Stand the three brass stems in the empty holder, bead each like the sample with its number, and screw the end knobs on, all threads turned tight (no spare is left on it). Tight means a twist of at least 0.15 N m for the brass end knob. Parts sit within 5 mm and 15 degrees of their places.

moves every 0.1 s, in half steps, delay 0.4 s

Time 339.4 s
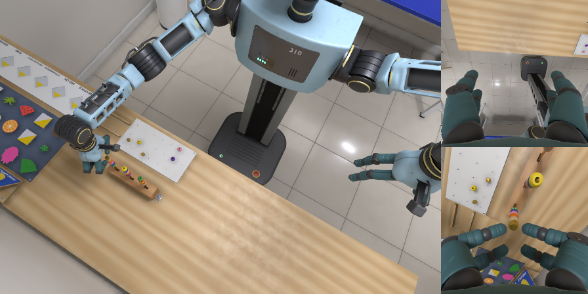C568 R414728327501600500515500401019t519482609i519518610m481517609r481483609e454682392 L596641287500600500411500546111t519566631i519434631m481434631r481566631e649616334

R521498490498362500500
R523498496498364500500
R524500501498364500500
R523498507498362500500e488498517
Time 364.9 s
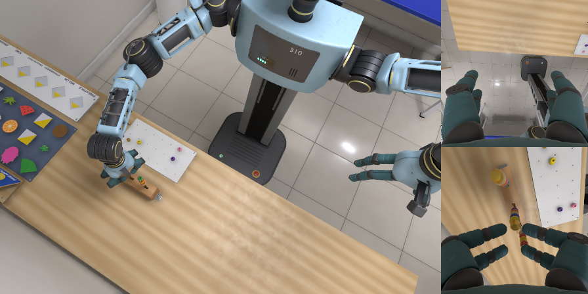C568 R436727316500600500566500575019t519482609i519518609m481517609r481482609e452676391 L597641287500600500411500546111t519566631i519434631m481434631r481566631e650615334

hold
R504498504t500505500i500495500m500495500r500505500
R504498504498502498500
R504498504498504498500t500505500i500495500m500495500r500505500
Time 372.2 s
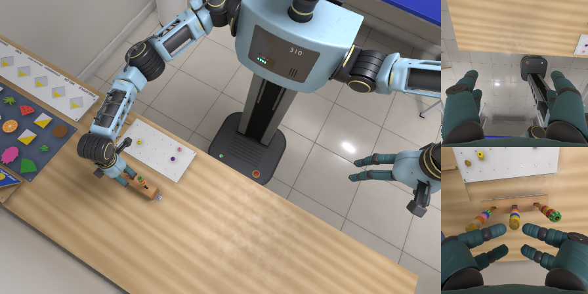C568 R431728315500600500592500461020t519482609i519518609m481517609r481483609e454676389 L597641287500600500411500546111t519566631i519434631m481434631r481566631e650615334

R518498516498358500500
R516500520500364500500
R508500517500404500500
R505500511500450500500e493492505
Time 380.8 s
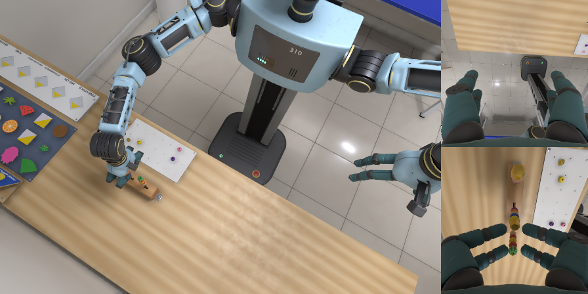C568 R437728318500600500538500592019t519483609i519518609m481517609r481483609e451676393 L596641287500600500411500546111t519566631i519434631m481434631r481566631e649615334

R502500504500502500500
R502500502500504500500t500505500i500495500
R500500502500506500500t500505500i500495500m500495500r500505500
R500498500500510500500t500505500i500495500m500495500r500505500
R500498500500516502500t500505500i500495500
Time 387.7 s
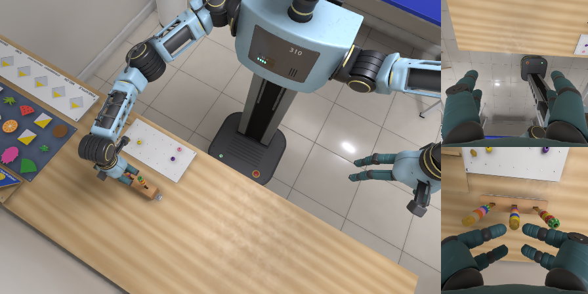C568 R431728315500600500595500468020t519482609i519518609m481518609r481482609e454677388 L597641287500600500411500546111t519566631i519434631m481434631r481566631e649615334

R516500516500370500500
R511500513500408500500
R505498509500452500500
R502498504
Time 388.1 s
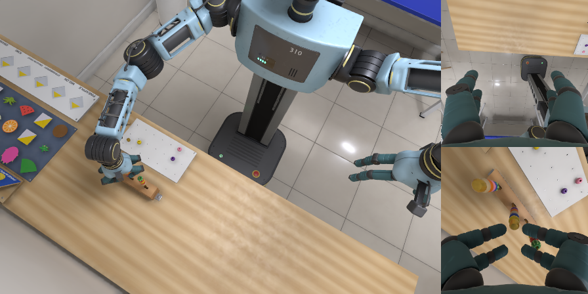C568 R435728315500600500589500546020t519482609i519518609m481518609r481482609e453676390 L597641287500600500411500546111t519566631i519434631m481434631r481566631e649615334

hold
hold
R502498502500502500500t500505500i500495500m500495500r500504500
R502498504500504500500
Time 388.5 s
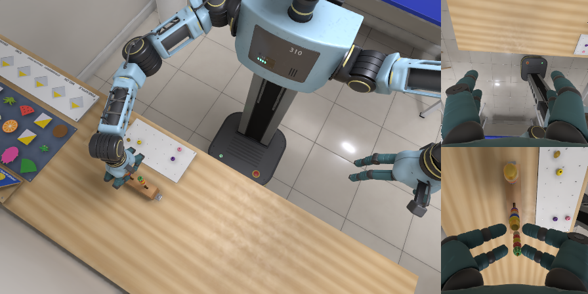C568 R437728317500600500555500584020t519482609i519518609m481518609r481482609e451676392 L596641287500600500411500546111t519566631i519434631m481434631r481566631e649615334

R502498504500504500500i500495500m500495500r500504500
R502500502500506500500t500505500i500495500m500495500r500504500
R500500502500508500500t500505500i500495500m500495500r500504500
R500500500500516500500t500505500i500495500m500495500r500504500
R496498498500536500500i500498500m500495500r500504500
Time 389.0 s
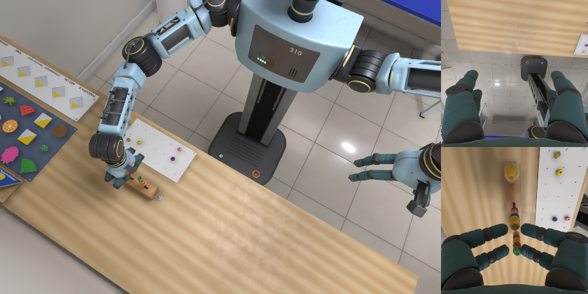C568 R437728317500600500555500584013t519485609i519515609m481515609r481485608e451676392 L596641287500600500411500546111t519566631i519434631m481434631r481566631e649615334

R492498495500562500500t500499500i500501500m500495500r500504501
R489500493500594500500r500504500
R485500492500616500500r500505500
R481500494500630500500t500504498i500495497m500496497r500503497
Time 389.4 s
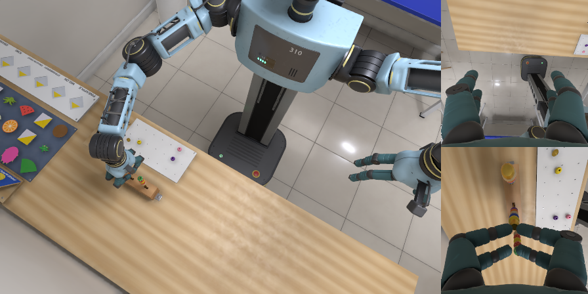C568 R437728316500600500561500580004t519490609i519510610m481509609r481490608e452676392 L597641287500600500411500546111t519566631i519434631m481434631r481566631e649615334

R478500500500634500500
R479500504500636502500e505496492
R481500510500636502500i500494497m500496497r500503497
R480500514500638502500t500504497i500494496r500504497
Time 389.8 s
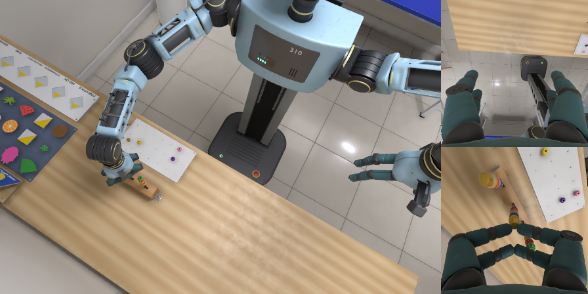C568 R435728315500600500593500536005t519489609i519511609m481506610r481493609e454676389 L596641287500600500411500546111t519566631i519434631m481434631r481566631e649615334

R482500516500638500500t500505497i500493496m500495496
R486500521500638500500i500493495r500505497
R491500523500636500500
R495500526500636500500t500506496i500491494m500494495r500506496
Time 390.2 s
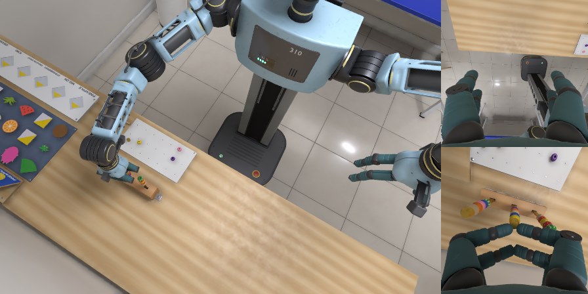C568 R431728315500600500594500467004t519490609i519510609m481505609r481493608e454676388 L596641287500600500411500546111t519566631i519434631m481434631r481566631e650615334

R499500524500636500500
R501500524500636500500t500507495i500490493m500493494r500507495
R508500523500636500500e494516521
R512500521500636500500i500489492m500492494r500508494
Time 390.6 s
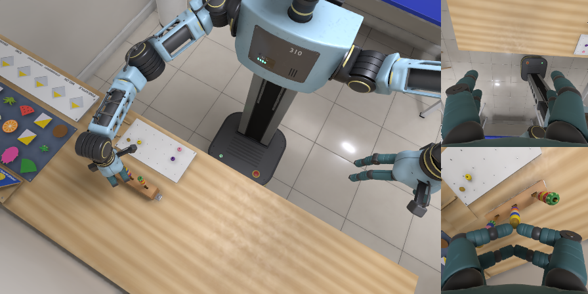C568 R429728317500600500540500408004t519490609i519510609m481505608r481493608e453678390 L597641287500600500411500546111t519566631i519434631m481434631r481566631e649615334

R514500520500638500500
R516500518500638500500t500508494i500488491m500491493r500509493
R521500512500636500500
R521500508500626500500t500509493i500487490m500490492r500510492
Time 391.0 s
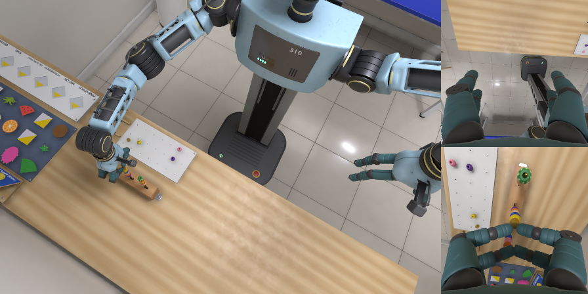C568 R429728321500600500452500412004t519490609i519510609m481504608r481493608e452682395 L597641287500600500411500546111t519566631i519434631m481434631r481566631e649616334

R520500504500616500500
R516500502500600500500t500510492i500486489m500489491r500511491
R514498500502584500500
R510500499500564500500i500485487m500488489r500512490
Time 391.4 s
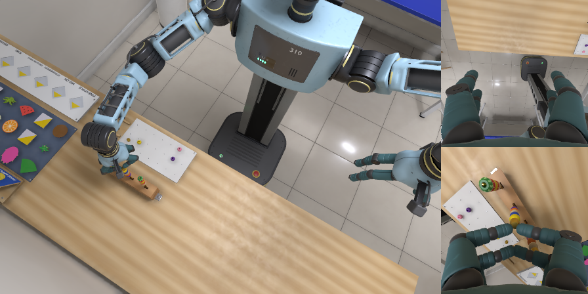C568 R432728324500600500403500474003t519490609i519510609m481504608r481494608e453686397 L597641287500600500411500546111t519566631i519434631m481434631r481566631e649615334

R508500499500546500500
R504500500500528500500t500511491i500484487r500513489
Ri500483486m500487488
hold
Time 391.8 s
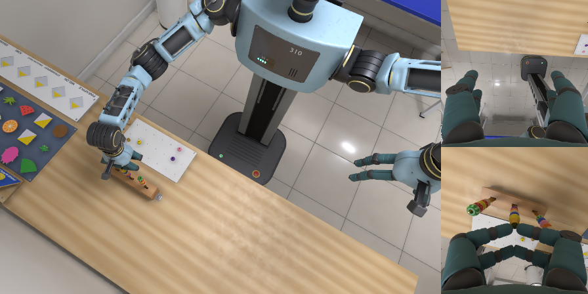C568 R435728324500600500405500531003t519490609i519510609m481504608r481494607e455689396 L597641287500600500411500546111t519566631i519434631m481434631r481566631e649615334

Rt500512490i500482485m500486487r500514488
hold
R500500502500504500500t500513489i500482484m500485486r500514487
R504500500500522500500i500481483m500485485r500515486e500496496
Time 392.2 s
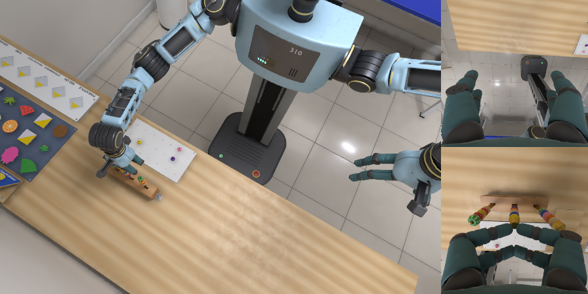C568 R435728324500600500412500547003t519490609i519510609m481504608r481494607e455690396 L597641287500600500411500546111t519566631i519434631m481434631r481566631e649615334

R506500497500546500500
R509500495500570500500t500514488i500480482m500484484r500516485
R511498491500588498500
R509500491500594500500t500514487i500480480m500483483r500516484
R509500489500592500500
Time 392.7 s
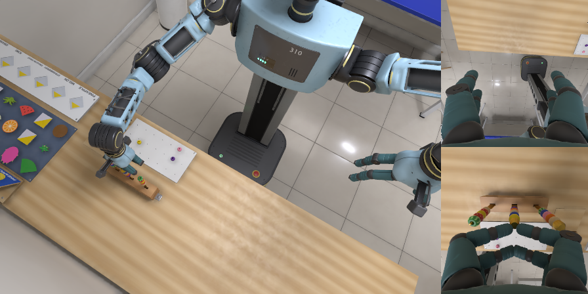C568 R435728324500600500413500550003t519490609i519510609m481504608r481494607e455690396 L597641287500600500411500546111t519566631i519434631m481434631r481566631e649615334

R505500490500580500500t500515486i500479479m500483482r500517483
R505500492500564500500
R503500494500548500500
R502500496500534500500
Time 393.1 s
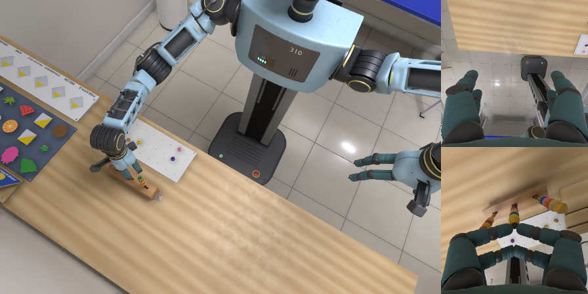C568 R437728322500600500445500583003t519490609i519510609m481504607r481494607e457691394 L597641287500600500411500546111t519566631i519434631m481434631r481566631e649615334

hold
hold
hold
hold
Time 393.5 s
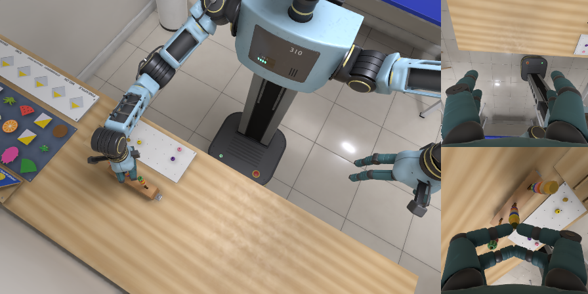C568 R438728320500600500486500599003t519490609i519510609m481504607r481494607e460692391 L597641287500600500411500546111t519566631i519434631m481434631r481566631e649615334

Rt500508494i500487491m500490492r500510492
Rt500501500i500500501m500499500r500499500
Rt500498500i500502500m500502500r500498500
Rt500495500i500505500m500504500r500496500
Rt500489500i500511500m500513500r500490500
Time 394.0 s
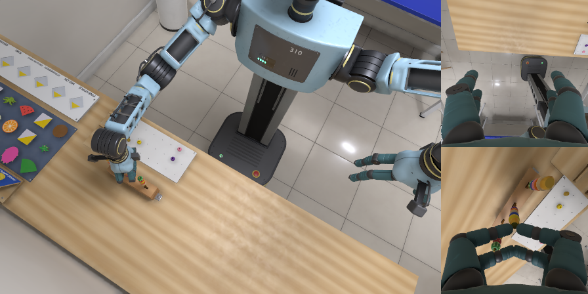C568 R438728320500600500491500600003t519490609i519510609m481504607r481494607e461692390 L597641287500600500411500546111t519566631i519434631m481434631r481566631e649615334

Rt500492500i500509500
Ri500505500m500510501r500492501
hold
hold
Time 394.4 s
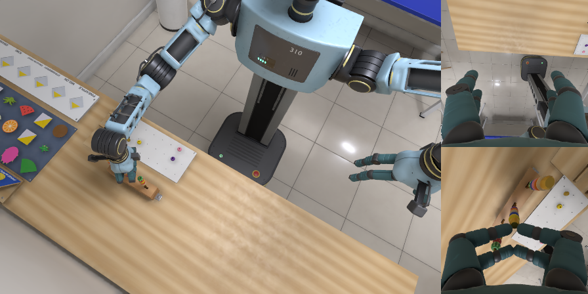C568 R438728320500600500491500600007t519489609i519512609m481506608r481491608e461692390 L597641287500600500411500546111t519566631i519434631m481434631r481566631e649615334

hold
R500498502m500501500
R500496502
hold
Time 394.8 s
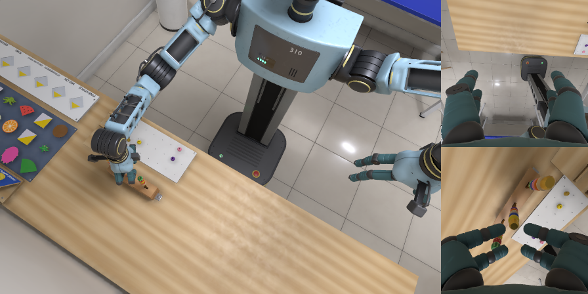C568 R438728320500600500491500600023t519481609i519520610m481518609r481482609e461692390 L597641287500600500411500546111t519566631i519434631m481434631r481566631e649615334

R500496504
R501486510498496500500
R502470522500486500500
R503464549500460500500e474502539
R501472583500428500500e455506580
R500486613500398500500e430490623
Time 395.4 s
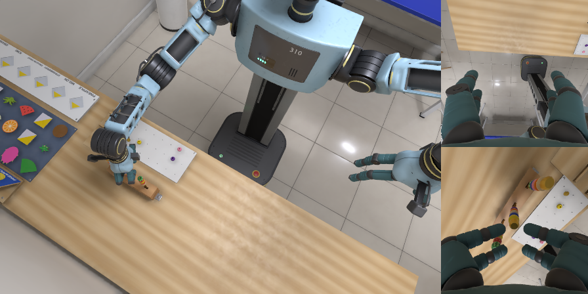C568 R438728320500600500491500600023t519481609i519520610m481519609r481482609e461692390 L597641287500600500411500546111t519566631i519434631m481434631r481566631e649615334

R498494633500382500500e418458650
R494506634502374498500e425436655
R488518627502372496500e449438639
R477538600504372496500e474458608
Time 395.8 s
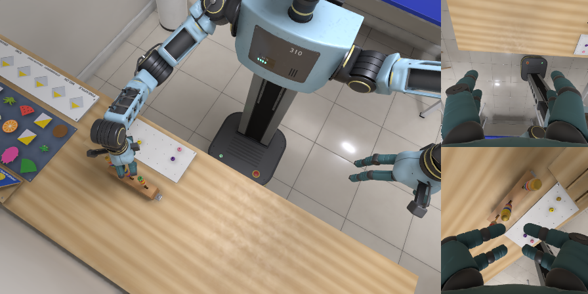C568 R438723326500600500472500596023t519481609i519520610m481519609r481482609e457692397 L597641287500600500411500546111t519566631i519434631m481434631r481566631e649615334

R463564566502370498500e491478569
R450586539502370498500e498492536
R441598524500370498500e504508515
R440600516500372500500e506518497
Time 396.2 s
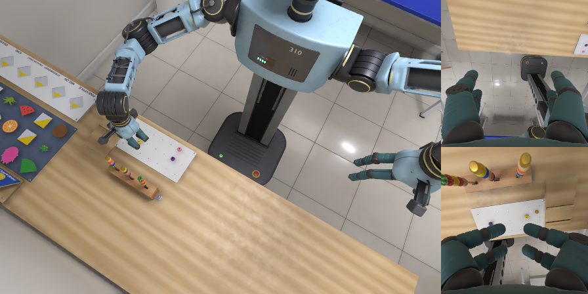C568 R437723348499600499416499554023t519481609i519520610m481519609r481482609e444685423 L596641287500600500411500546111t519566631i519434631m481434631r481566631e649615334

R442604512500370502500
R453604509498388502500
R469606505498420502500
R484596502500454502500
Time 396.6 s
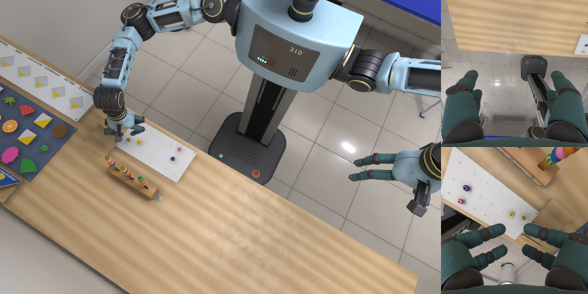C568 R428738357501600500405501470023t519481609i519520610m481519609r481482609e444683432 L596641287500600500411500546111t519566631i519434631m481434631r481566631e649615334

R496578500
R500550500
R502528500
R502512502
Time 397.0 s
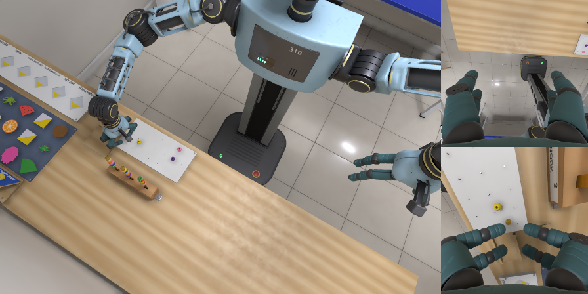C568 R420757358501600500439500421023t519481609i519520610m481519609r481482609e446688429 L596641287500600500411500546111t519566631i519434631m481434631r481566631e649615334

R500506504
hold
L502500502
hold
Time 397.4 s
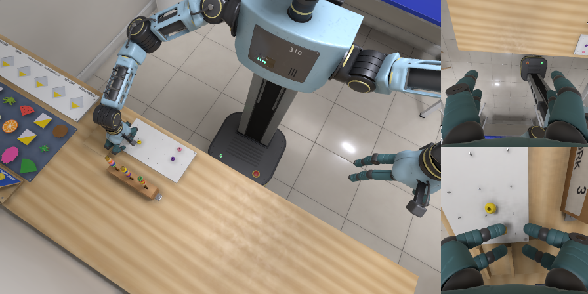C568 R420765358500600500443500418023t519481609i519520610m481519609r481482609e447691427 L596641287500600500411500546111t519566631i519434631m481434631r481566631e649615334

hold
R500498502500480500500
R498496504500458500500
R493496505500430500500
R493494507500412500500
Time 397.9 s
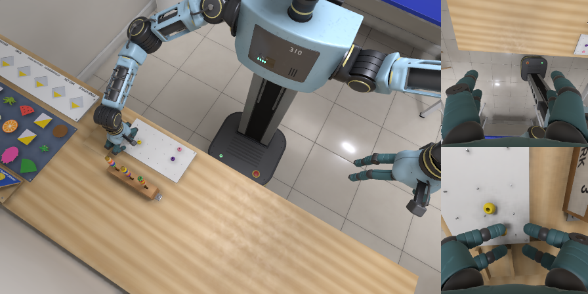C568 R420766358500600500443500418023t519481609i519520610m481519609r481482609e447691427 L596641287500600500411500546111t519566631i519434631m481434631r481566631e649615334

R495494508500396500500
R497494506498392500500
R501494506500396500500
R503496506500406500500
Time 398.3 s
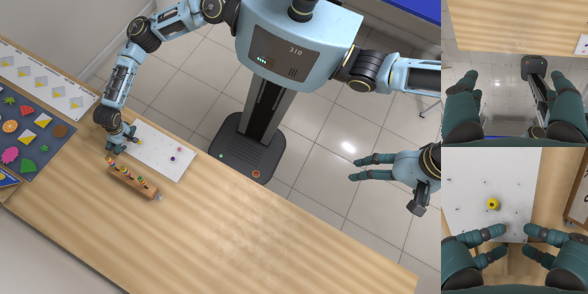C568 R419766358500600500461500408023t519481609i519520610m481519609r481482609e447690427 L596641287500600500411500546111t519566631i519434631m481434631r481566631e649615334

R505498507500426500500
R505500507500448500500
R504504504500470500500
R502506502
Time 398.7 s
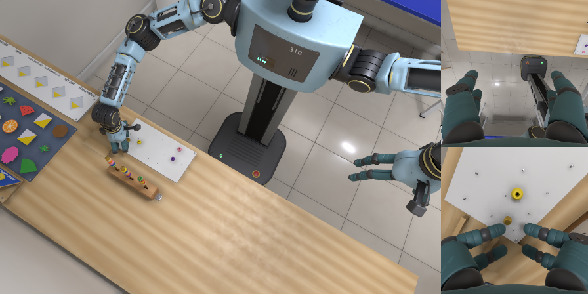C568 R418765359500600500528500404023t519481609i519520610m481519609r481482609e446688428 L596641287500600500411500546111t519566631i519434631m481434631r481566631e649615334

hold
R500502500
hold
R500500502
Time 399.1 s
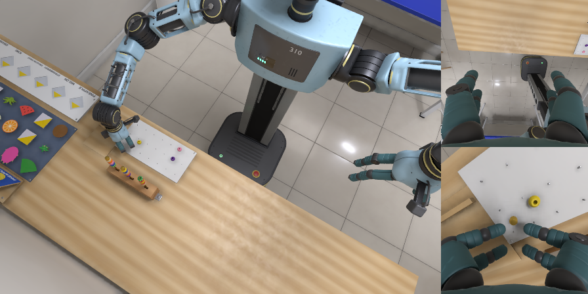C568 R419765360500600500555500416023t519481609i519520610m481519609r481482609e446688429 L596641287500600500411500546111t519566631i519434631m481434631r481566631e649615334

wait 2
R500516502500498500500
R500532500500494500500
R500538500
R500528500
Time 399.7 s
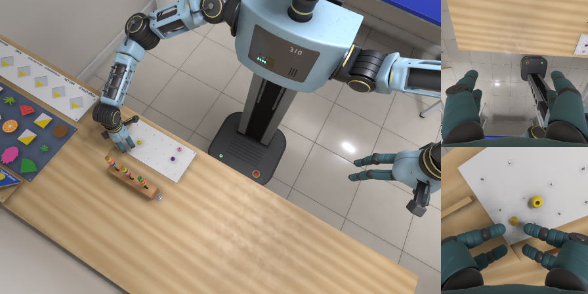C568 R418766360500600500556500417023t519481609i519520610m481519609r481482609e446688428 L596641287500600500411500546111t519566631i519434631m481434631r481566631e649615334

hold
R500504502
hold
Ri500499500
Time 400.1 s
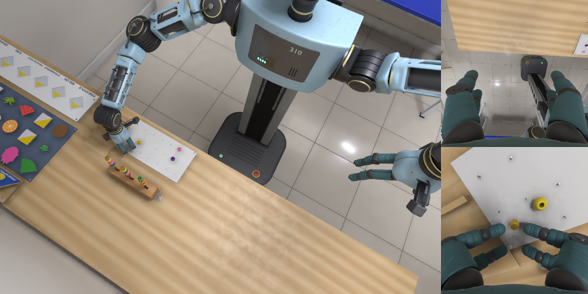C568 R418771360500600500558500419023t519481609i519520610m481519609r481482609e447691426 L596641287500600500411500546111t519566631i519434631m481434631r481566631e649615334

hold
Rt500505500i500495500m500495500r500505500
Ri500495500
Rt500505500i500495500m500495500
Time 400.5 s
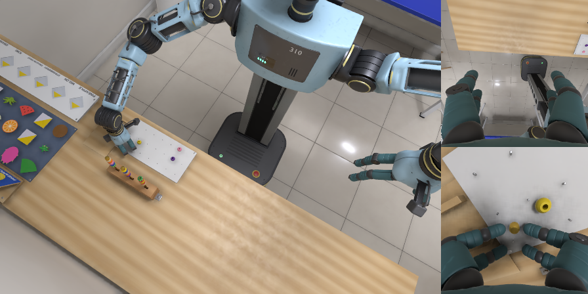C568 R418772360500600500558500419022t519481609i519519609m481519609r481482609e447691426 L597641287500600500411500546111t519566631i519434631m481434631r481566631e649615334

Rt500505500i500495500m500495500r500505500
Rt500505500i500495500m500495500r500505500
Rt500499500i500500499m500495500r500505500
Rt500499499i500501499m500495500r500505500
Rt500499499m500495500r500505500
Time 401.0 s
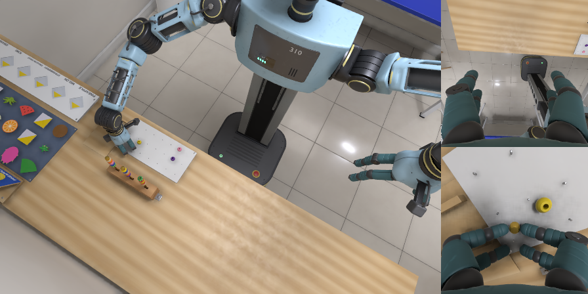C568 R418772360500600500558500419012t519486609i519514609m481514609r481486609e447691426 L596641287500600500411500546111t519566631i519434631m481434631r481566631e649615334

Rm500495500r500505500
Rt500502500i500497499m500499499r500501499
Rt500504498i500493497m500496496r500504496
Rt500506496i500490494m500493493r500507493
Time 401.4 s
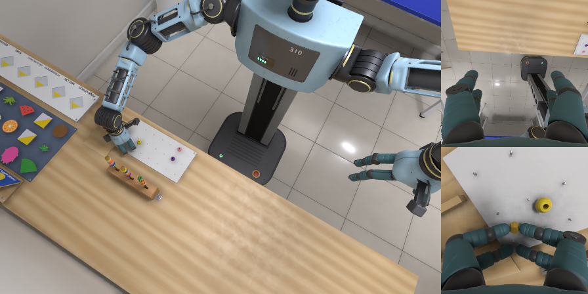C568 R418772360500600500558500419011t519486609i519514609m481509609r481491609e447691426 L596641287500600500411500546111t519566631i519434631m481434631r481566631e649615334

hold
Rt500506496i500491495m500493495r500507495
hold
hold
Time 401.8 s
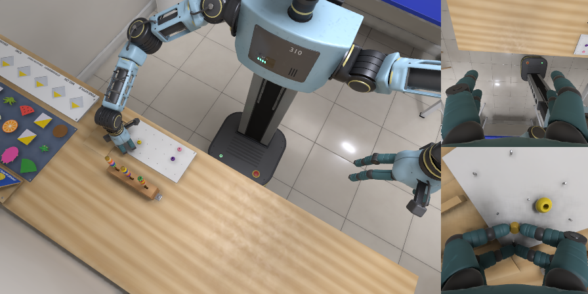C568 R418772360500600500558500419010t519487609i519513609m481507609r481493609e447691426 L596641287500600500411500546111t519566631i519434631m481434631r481566631e649615334

Ri500491494
R502498502
R502490502
R502478502
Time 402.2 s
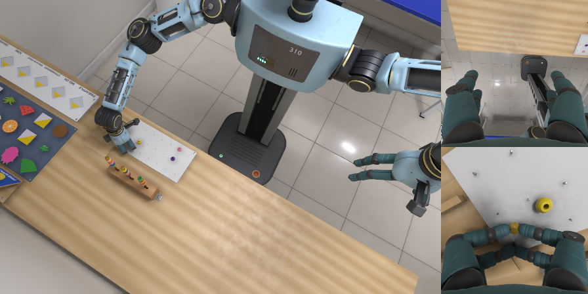C568 R418772360500600500558500419008t519488608i519512609m481506607r481495607e447691426 L596641287500600500411500546111t519566631i519434631m481434631r481566631e649615334

R502452500500496500500
R502426500500486500500
R506398497500454500500
R511378493500422500500
